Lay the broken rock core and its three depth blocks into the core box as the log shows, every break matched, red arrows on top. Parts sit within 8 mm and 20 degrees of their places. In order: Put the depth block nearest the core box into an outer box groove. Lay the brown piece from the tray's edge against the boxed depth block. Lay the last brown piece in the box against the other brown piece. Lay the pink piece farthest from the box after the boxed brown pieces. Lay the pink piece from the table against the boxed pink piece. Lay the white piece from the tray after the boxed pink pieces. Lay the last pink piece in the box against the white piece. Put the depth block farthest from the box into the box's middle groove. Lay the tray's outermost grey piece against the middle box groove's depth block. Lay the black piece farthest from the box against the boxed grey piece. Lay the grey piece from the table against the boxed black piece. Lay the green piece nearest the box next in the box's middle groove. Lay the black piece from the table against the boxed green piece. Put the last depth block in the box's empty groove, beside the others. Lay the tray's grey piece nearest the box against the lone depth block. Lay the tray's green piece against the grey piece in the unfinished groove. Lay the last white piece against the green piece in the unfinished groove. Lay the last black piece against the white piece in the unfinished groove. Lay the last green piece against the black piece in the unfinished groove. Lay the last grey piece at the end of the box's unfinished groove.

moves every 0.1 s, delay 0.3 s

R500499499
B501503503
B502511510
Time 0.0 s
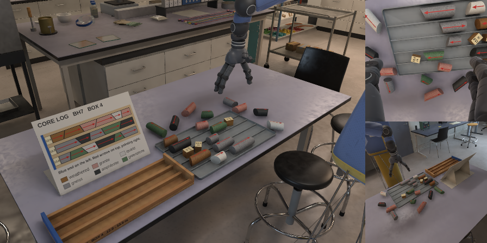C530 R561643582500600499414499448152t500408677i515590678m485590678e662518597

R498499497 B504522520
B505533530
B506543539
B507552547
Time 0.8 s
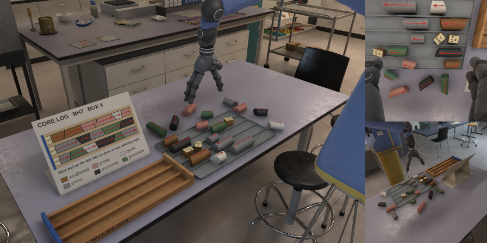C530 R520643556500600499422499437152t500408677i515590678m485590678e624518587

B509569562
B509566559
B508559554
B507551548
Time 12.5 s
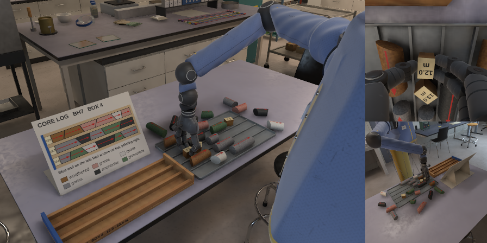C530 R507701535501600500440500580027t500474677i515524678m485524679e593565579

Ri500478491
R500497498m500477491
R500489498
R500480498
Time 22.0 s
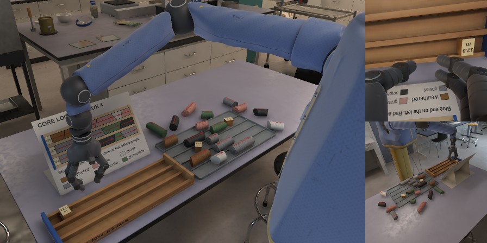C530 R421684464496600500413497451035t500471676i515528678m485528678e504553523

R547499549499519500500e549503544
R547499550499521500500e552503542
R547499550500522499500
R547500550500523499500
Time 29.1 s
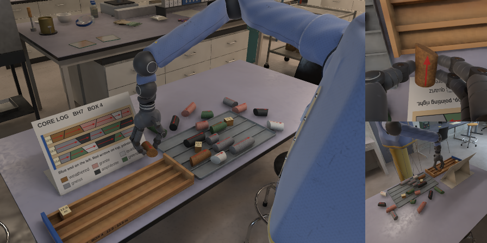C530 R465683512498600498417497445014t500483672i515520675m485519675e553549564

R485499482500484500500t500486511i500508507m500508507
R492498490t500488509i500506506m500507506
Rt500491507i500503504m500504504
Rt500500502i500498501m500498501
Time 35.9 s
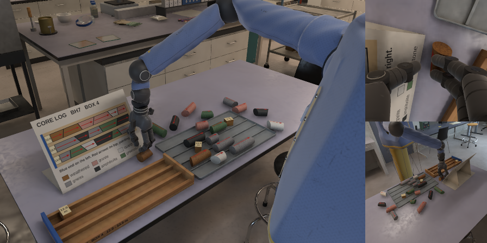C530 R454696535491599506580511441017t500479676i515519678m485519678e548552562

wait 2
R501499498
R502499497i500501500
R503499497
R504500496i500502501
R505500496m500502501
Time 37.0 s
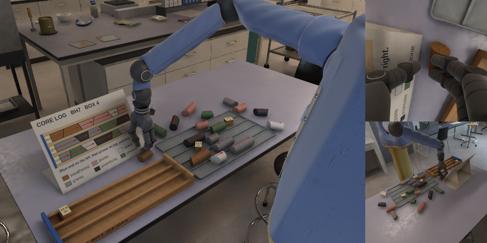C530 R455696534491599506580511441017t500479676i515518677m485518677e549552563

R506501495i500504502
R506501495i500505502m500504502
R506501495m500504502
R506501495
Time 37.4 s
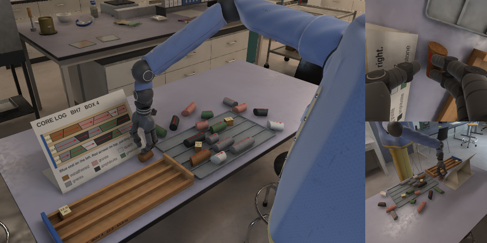C530 R457695533491599506580511441016t500479676i515518677m485518677e551552564

R506501494
R506502495i500505502m500505502
R506502495
R505502495
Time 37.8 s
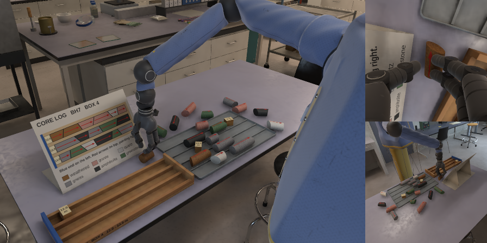C530 R459695531491599506580511441017t500479676i515519678m485518678e552552564

R504501496
R503501497
R503500497m500500501
Ri500499500m500499500
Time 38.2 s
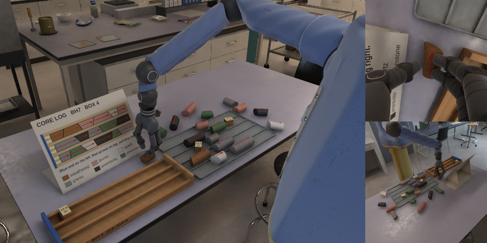C530 R462695529491599506580510441021t500479676i515522679m485522679e553552565

hold
Ri500497499m500498500
Rm500498499
Rt500497501i500501499m500501499
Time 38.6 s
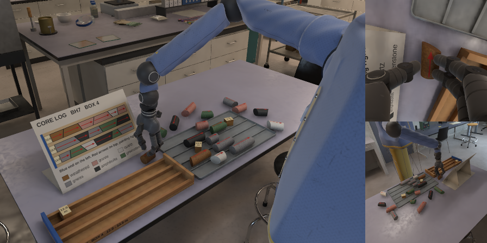C530 R463696529491599506580511441021t500479676i515523679m485522679e553552565

Rt500489500i500510499m500510498
R500498499t500486501i500513500m500516499
R501497499t500489500i500511500m500512500
R501495498t500494500m500505500
R502492497498500496500
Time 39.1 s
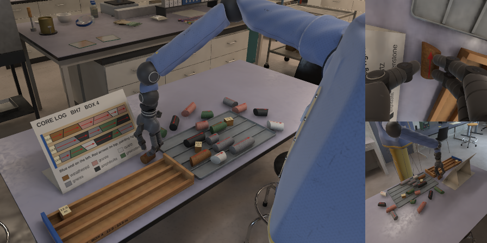C530 R463696529491599506580511441025t500476677i515523678m485523678e553552565

R503488495495500491500
R502489495495500492500
R500494497
hold
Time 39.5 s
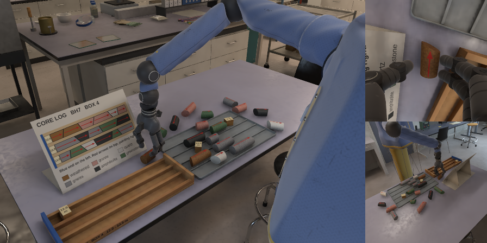C530 R463695528493600505580509441047t500465677i515534678m485534678e553552565

hold
R500507500t500501500i500499500m500499500
R500516502
R500522501
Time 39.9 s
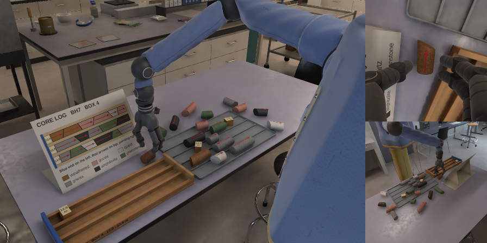C530 R464692528500600501581500441047t500465677i515534678m485534678e551551564

R500521500499501500500
R501518499e495511498
R501512499e496509498
R501506498
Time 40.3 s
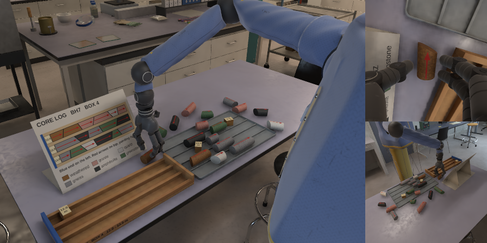C530 R464698528500600500581500441046t500465677i515533678m485534678e549554563

hold
hold
hold
Rt500504500i500495500m500497501
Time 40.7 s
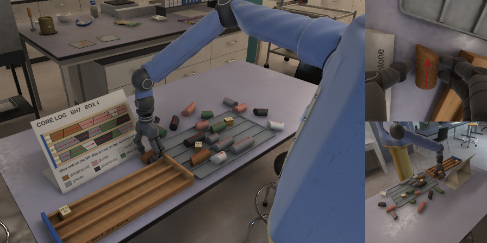C530 R464704528501600499580499440045t500465677i515533678m485533678e548558563

Rt500505500m500496500
Rt500505500i500495500
Rt500501500i500500499m500495500
Rt500505498i500495498m500496499
Rt500517495i500486496m500488497
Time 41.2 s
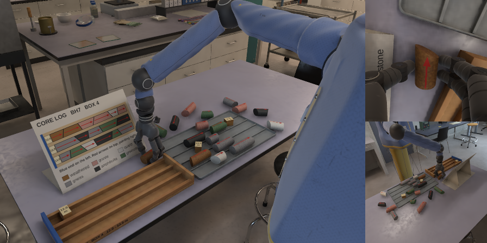C530 R464704528501600499580499440040t500469677i515531679m485531678e548558563

Rt500527489i500478493m500480493
Rt500530488i500476492m500477492
Ri500475492
hold
R501497499
R500489499
R500478498
R499465497
R497457494e502477499
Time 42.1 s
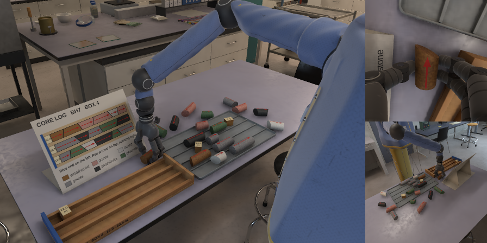C530 R464704528501600499580499440036t500471676i515529678m485530678e548558563

R489458483501502500500
R480467469501503500500
R473481459500504499500
R468489454500504500500e462500476
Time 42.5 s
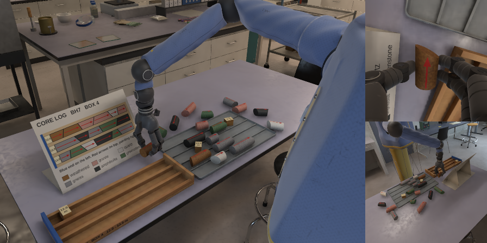C530 R464693528500600500580500440036t500471676i515529678m485530678e551551564

R467495451500504500500e457503471
R468497451500503500500e459507471
R468498450500503500500e460508469
R469498452500504501500e462508468
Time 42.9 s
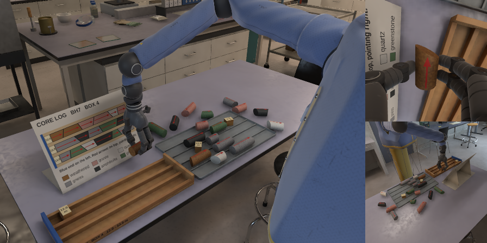C530 R453684513500600500577500436036t500471676i515529678m485530678e539547556

R468498452500504501500e464509468
R467497451500504501500e463508464
R468499451501504501500
R468498451501504501500
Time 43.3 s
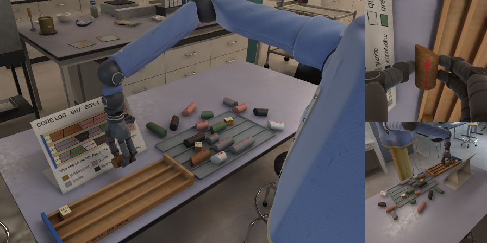C530 R440684492501600500573500432036t500471676i515529678m485530678e523549543

R468498451500504501500
R469501452500503500500
R472505457500503500500e472512460
R476509463500503501500e476513463
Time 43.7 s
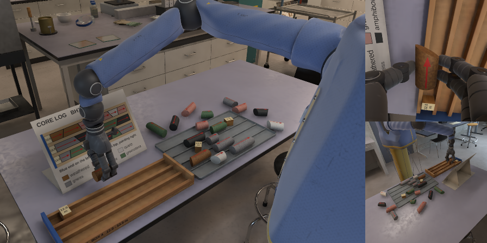C530 R426683472500600501569500428036t500471676i515529678m485530678e508552528

R485512476
R492512488
R498509496
hold
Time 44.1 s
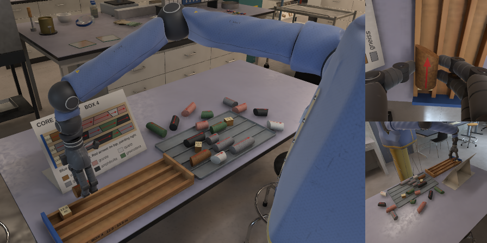C530 R414686455501600500565500424036t500471676i515529678m485530678e496556511

hold
hold
R500505500
R500513501
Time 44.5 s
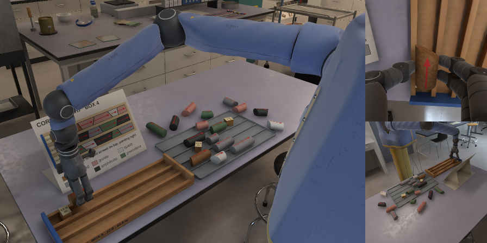C530 R411690451500600500565500424036t500471676i515529678m485530678e494560508

R498517498500501500500
R493514494499501501500
R489509489
R487504487
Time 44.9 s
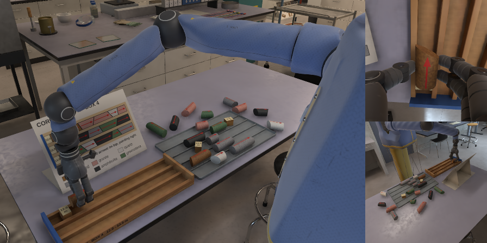C530 R411693452500600500565500424036t500471676i515529678m485530678e494562508

R486500486500500501500
R487500487
R489500489
R492500491
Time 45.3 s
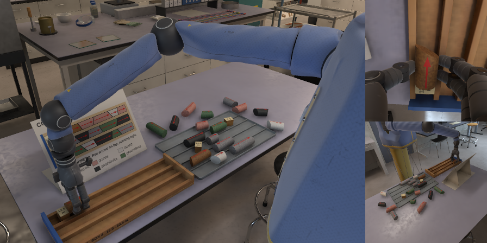C530 R407698448499600499565500424036t500471676i515529678m485530678e491566503

R496499495
R499498498
hold
hold
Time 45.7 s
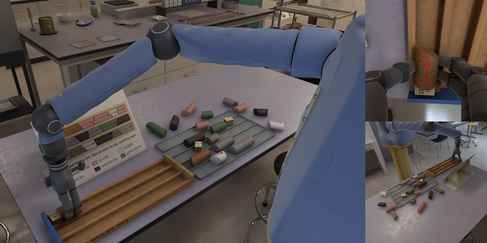C530 R402699444499600499565500424036t500471676i515529678m485530678e488568497

Rt500515495i500487497m500488497
Rt500501500i500499500m500499500
Rt500499500i500501500m500501500
Rt500498500i500503500m500503500
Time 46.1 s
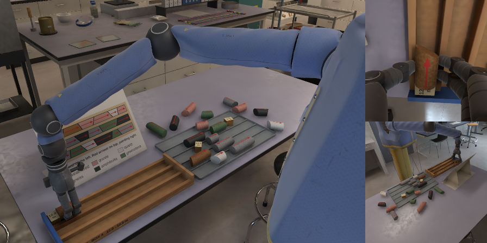C530 R402699444499600499565500424036t500471676i515529678m485530678e488568497

Rt500497500i500504500m500504500
Rm500503500
Rt500497500
Rt500497500
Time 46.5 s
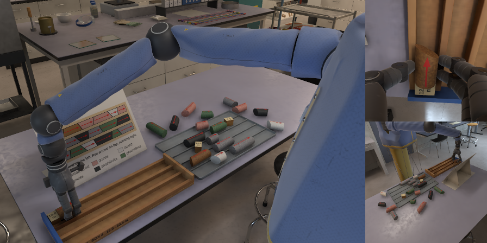C530 R402699444499600499565500424040t500469676i515531678m485531678e488568497

hold
R501498499
R501492499
R501482499
R506473502e503483507
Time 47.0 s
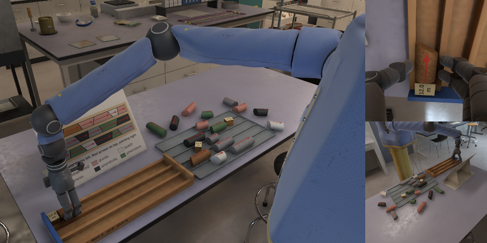C530 R402699444499600499565500424047t500465676i515534678m485534678e488568497

R515468509e509478519
R528471519e517479533
R543481529e526485546
R552489536e532489552
